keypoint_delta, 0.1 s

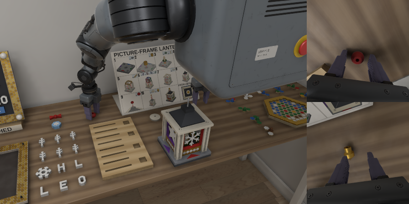R 234 682 1041, 0 100 0, 96 0 29, 44. L -271 732 993, 0 100 0, 42 0 91, 50. Base. Camera 749, 1 55 83, 100 -2 0

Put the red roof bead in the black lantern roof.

R500500500 L499502500500499500500499500
